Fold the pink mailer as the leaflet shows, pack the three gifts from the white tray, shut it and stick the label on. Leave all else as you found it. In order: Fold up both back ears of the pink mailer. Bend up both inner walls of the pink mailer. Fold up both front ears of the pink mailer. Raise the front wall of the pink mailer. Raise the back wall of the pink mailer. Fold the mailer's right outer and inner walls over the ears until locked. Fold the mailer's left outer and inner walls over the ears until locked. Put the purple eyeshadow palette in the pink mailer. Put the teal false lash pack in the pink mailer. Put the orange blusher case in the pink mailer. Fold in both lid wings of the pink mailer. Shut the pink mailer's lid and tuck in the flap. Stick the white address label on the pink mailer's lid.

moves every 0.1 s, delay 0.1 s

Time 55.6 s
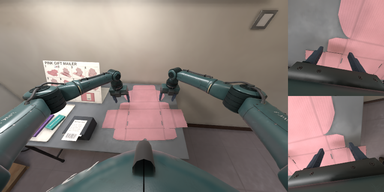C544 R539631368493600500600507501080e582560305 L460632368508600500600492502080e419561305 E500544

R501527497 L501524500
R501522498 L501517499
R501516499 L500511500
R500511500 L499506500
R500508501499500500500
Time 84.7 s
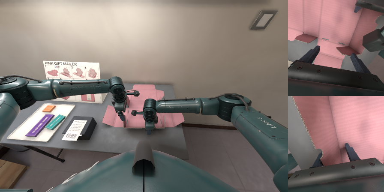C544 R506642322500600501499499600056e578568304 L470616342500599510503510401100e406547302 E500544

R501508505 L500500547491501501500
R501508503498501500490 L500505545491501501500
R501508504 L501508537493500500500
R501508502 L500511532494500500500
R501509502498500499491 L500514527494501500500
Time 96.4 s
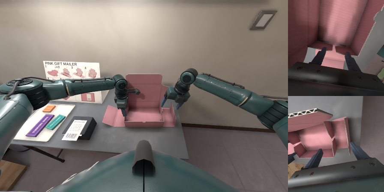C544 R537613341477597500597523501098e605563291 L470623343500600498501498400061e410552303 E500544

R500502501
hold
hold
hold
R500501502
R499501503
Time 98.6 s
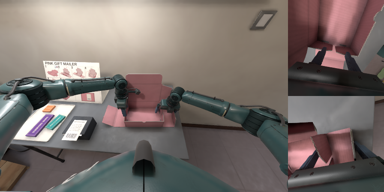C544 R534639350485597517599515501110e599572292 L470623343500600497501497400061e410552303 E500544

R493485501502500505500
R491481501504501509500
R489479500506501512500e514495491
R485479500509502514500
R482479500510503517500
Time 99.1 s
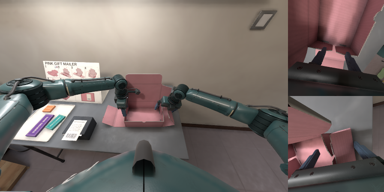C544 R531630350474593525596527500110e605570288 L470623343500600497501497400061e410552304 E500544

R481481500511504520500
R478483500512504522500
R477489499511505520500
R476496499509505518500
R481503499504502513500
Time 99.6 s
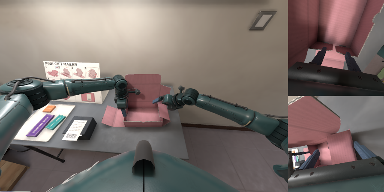C544 R524618351452573548584554501110e611574279 L470623344500600498501498400061e410552304 E500544

hold
hold
hold
R500507501
R506502501498498504500
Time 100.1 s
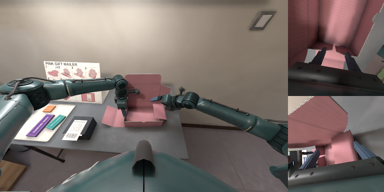C544 R522616351449569551581559502110e612575278 L470623344500600498501498400061e410552304 E500544

R515506502
R522512502
R527518501
R526522501
R514525501
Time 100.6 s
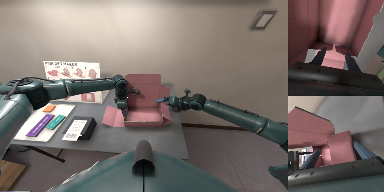C544 R533622350446568549579561502110e618572272 L470623343500600497501497400061e410552304 E500544

R499524501
R486510501e492507507
R479496501
R478487501
R481485501500500501500
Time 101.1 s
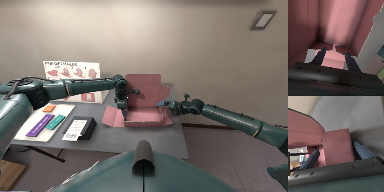C544 R529627350446568549579561502110e614575274 L470623343500600497501497400061e410552304 E500544

R484488501500500503500
R488493501499500503488
R493499501499500500500
R497502501500500498470
R502504501500500496500
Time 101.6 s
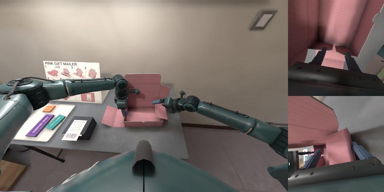C544 R523622350445567549578563502094e612576276 L470623343500600497501497400061e410552303 E500544

R506504501500500495500
R505502501
R502501501
hold
hold
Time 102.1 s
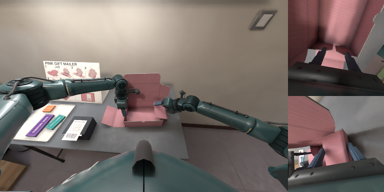C544 R525623350448570549581559502074e612576276 L470623343500600498501498400061e410552304 E500544

R495502502500499501494
R491504502500499501489
R492507502500499498500
R495509502500500494483
R497511501499500489500
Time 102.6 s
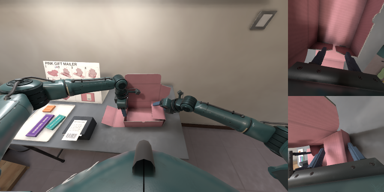C544 R522625351450572549583556503066e609578278 L470623343500600498501498400061e410552304 E500544

R498511501499500485483
R499510501500500482500
R499511501500500482492e483499517
R500513501500500482500
R499514501500500483492
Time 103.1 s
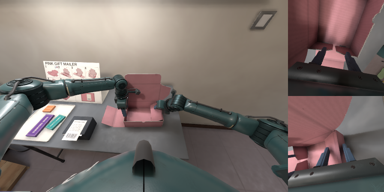C544 R523630351476583550597526503042e601578286 L470623343501600498501498400061e410552304 E500544

R501514501499500482500
R500512500499500484500
R501508500499500490500
hold
R500503501500500499500
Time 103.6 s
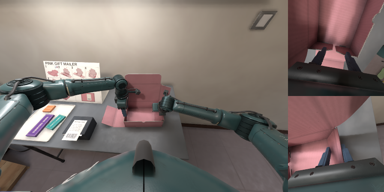C544 R524633351496587550600503503035e594579291 L470623343501600498501498400061e410552304 E500544

hold
hold
R502504501499500499490
R505506501499500498490
R506506501500500499484
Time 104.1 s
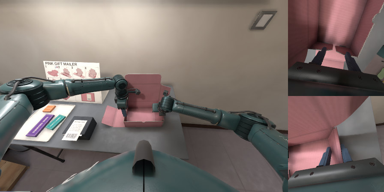C544 R525634351497587550600501503025e594579291 L470623343501600498501498400061e410552304 E500544

R505505501500500500490
R506506501499500499490
R507509501499500498490
R507512501499500497490
R506516501
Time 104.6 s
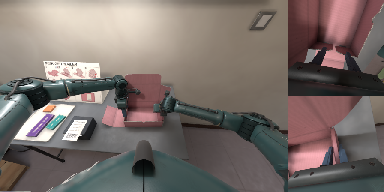C544 R525634351495586550600504503018e596579290 L470623343501600498501498400061e410552304 E500544

R506520501
R506524501499500497500
R506529501
R506534501
R506538501e495508499
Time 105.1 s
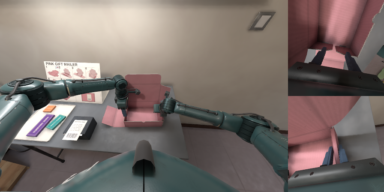C544 R525635352495584553600504503019e596580291 L470623344501600498501498400061e410553305 E500544

R506541500
R507540500
R500503503499500500500 L500503504499500500500
hold
hold
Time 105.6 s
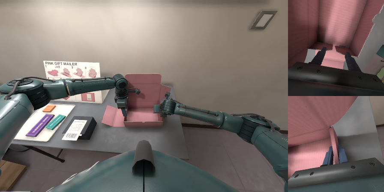C544 R525635351494584554600505502015e596579288 L470622344501600497501497400061e410551303 E500544

hold
R500502500499499499494
R500502500499499499506
R499502499498500497500
R499502497496500495500
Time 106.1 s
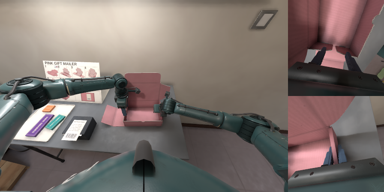C544 R525636351496585552600503502021e595580289 L470622344501600497501497400062e410552303 E500544

R500502498496500495500
R500504499498500498479
R501504500
R502501500
R502501500
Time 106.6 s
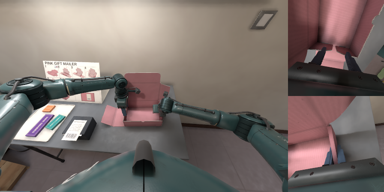C544 R526636351499587550600500502009e594579291 L470622344501600497501497400062e410552303 E500544

R502500500
hold
R502500500
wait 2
R502500500500500499510
hold
R501501501
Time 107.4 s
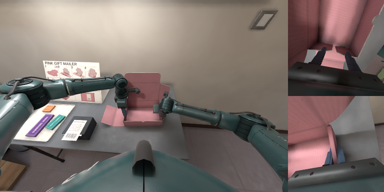C544 R526636351500587550600499502018e594579290 L470622344501600497501497400062e410552303 E500544

R499504501
R498507500
R499508500500499500491
R500509501
R501511501
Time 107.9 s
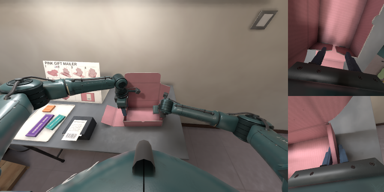C544 R526638351499587550600499503014e593580290 L470622344501600498501498400062e410552303 E500544

R501513501
R501517501499500500497
R501519501
hold
hold
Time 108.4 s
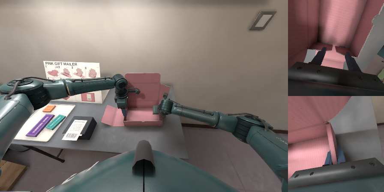C544 R526639352499587550600500502009e593581291 L470623344501600498501498400061e410552304 E500544

hold
hold
hold
hold
R501508501500500500512e500498501 L492491502500499500460
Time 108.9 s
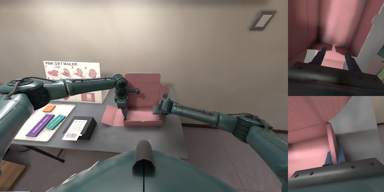C544 R526639352500587550600499502009e593581291 L470623344501600498501498400061e410552304 E500544

R501497500498500500500 L483480503500496499460
R501487497492500500500 L475480505501483494460
R501478494487500500500 L469489505501470489463
R500474492483500500500 L465495506500465487500
R499475491482500499500 L465498506499465487500e465501471
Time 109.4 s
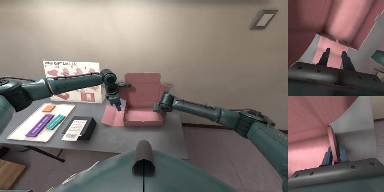C544 R526632349500593536600499502021e593575294 L458615345513599501532497405029e394550293 E500544

R500473492480500498500 L466501506498465486500e469501471
R499472493479500496479 L466503506496465485500
R497482495483501493500 L466507506494466484500
R496497498488501492500 L466510506492466484500
R498509500494500495500 L466512506490467484500
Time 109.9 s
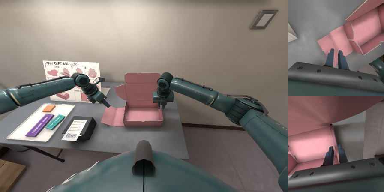C544 R525620345508600503600492502007e583568302 L439617348537592511580474446014e380553278 E500544

R500514500 L468513506490468483500
R501516500 L475520505489471483500
R501517500 L482528504489475485500
R501517500 L494534504493485491500e505514502
L507533503
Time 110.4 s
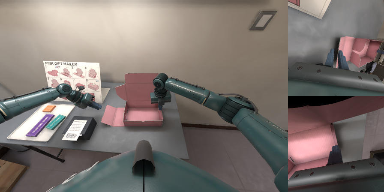C544 R525624346511599500599489503000e581570303 L425628351556581519582443500014e379560274 E500544

L518521502
L523507501
L523498502
L521494502500500500508
L520494502501499500500
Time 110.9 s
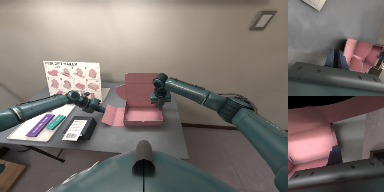C544 R525624346511599500599489503000e581570303 L435634352556581519582443502014e381562277 E500544

L518495501503498500520
R501517500 L518492502505497500500
L517490502506495500517
L516486502507495502500e495488498
L517485502507495503519e497485502
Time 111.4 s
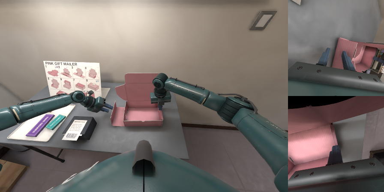C544 R525623346511599500599489503000e581570303 L444629352553579530582443502047e380559276 E500544

L520485502507496502500e498490501
L522488501507496501514e500495502
L525490501506496500500
L528492502505496499500
L529497502505496498500
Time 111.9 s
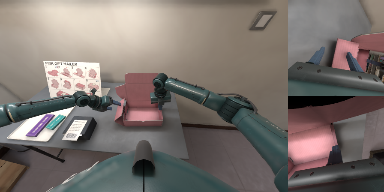C544 R525624346511599500599489503000e581570303 L456621352548575545584445502070e381556278 E500544

L528502501505497497500
L528506502
L525510502500499499493
L520511502500500502500
L514512502500500505488
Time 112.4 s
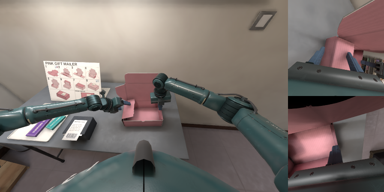C544 R525624346511599500599489503000e581570303 L470623353548571552582443502064e387564283 E500544

L508511501499500510500
L504512500499501516492e515499516
L502513501499501518500e517497518
L503513501498501518492
L501514501498501518500
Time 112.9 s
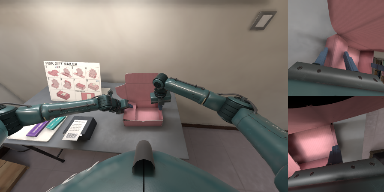C544 R525624346511599500599489503000e581570303 L472627353528581552594466502046e395564291 E500544

L502515501499501517490
L500515501499500517500
L502513500499501515500
L502510500499501510500
hold
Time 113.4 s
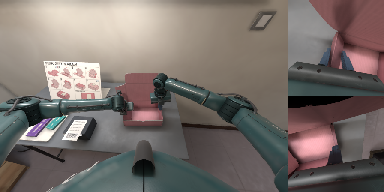C544 R525624346511599500599489503000e581570303 L471632353501586551600497503034e405565298 E500544

hold
hold
R500502502 L500502502500500500500
hold
L500501501
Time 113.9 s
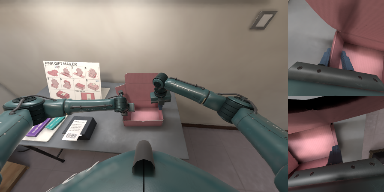C544 R525623345511599499599489503000e581569302 L471632353499586551600499503033e405565297 E500544

hold
L500500500
R501504500 L499501500499500500490
R502511499501501500500 L498502500
R502516499 L496503500498501501490
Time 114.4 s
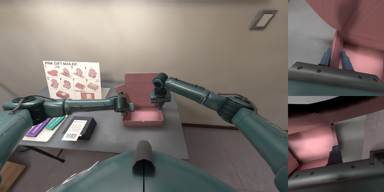C544 R525624346511599501599489502000e581570302 L470632353499586551600499503026e405565297 E500544

R503517498500501500500 L497504500498501501490
R503517498 L495505500499500501490
L496507500499500500490
L496507500499500500491
L498506500499500500493
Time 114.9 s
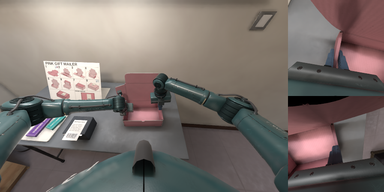C544 R525624346511599501599489502000e581570303 L469633353499586550600499502012e404565297 E500544

L498506500499500501494
L499505500499500500495
L500505500499500500495
hold
L500505500499500500510
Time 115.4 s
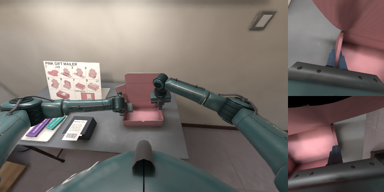C544 R525624346511599501599489502000e581570303 L468633353499586550600500502008e404565297 E500544

L500508500
L500512500
L499511501
L499511501
L499511501500500500491
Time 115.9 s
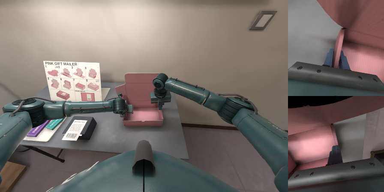C544 R525624346511599501599489502000e581570303 L469637353499587550600500502018e405567297 E500544

L499514501
L498516501
L499519501
L499519501
L499518501500501499497
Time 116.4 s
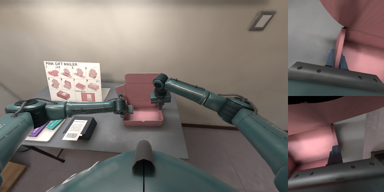C544 R525624347510599502599489502000e581570303 L468638353498587550600500503011e405568297 E500544

L499517501500501500507
hold
hold
L500515502
hold
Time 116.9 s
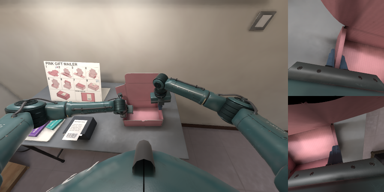C544 R525624347511599502599489502000e581570303 L468638353498588548600500502010e405568297 E500544

hold
R503515498 L500513502502500499511
R503504498 L501505502502501500500
R507492498 L500495502500501500500e499494502
R523483496 L500484500494501500500
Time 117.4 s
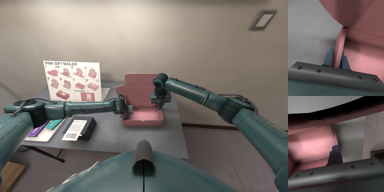C544 R526622345511599500599489502000e583569301 L468637352499588547600500502020e404566296 E500544

R539480494 L500476496488500500500
R550489492 L500474493484500500500
R554498492 L500476493482500501500
R555501492e541491474 L500473493480500502500
R551502492 L501472493479500504479
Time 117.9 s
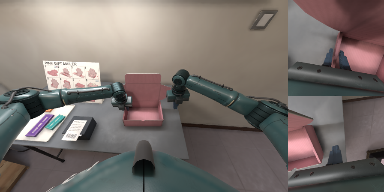C544 R552617341510599501599490501000e604565291 L468623349499598518600501501020e406557300 E500544

R541502493 L503483496483500506500
R530501496 L504498499489499508500
R517501498 L502509500494499506500
L500514500
L499517499
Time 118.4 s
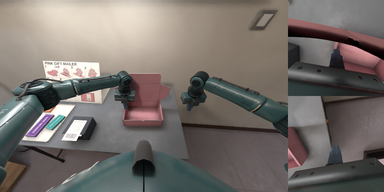C544 R566618339510599500599490501000e613563284 L470622348489599499599511501000e416556305 E500544

L500517499
L499517499
hold
hold
L498514499
L498504499e498497500
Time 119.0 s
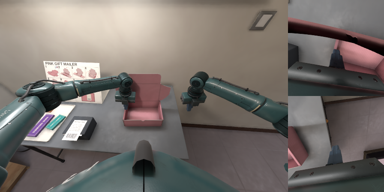C544 R566618340510599501599490501000e612563284 L470622348489599500599511502000e416556305 E500544

L494492499499500499540
L479483496500500497540
L463480493501500496540
L454489491500500495540
L452498492500500494540
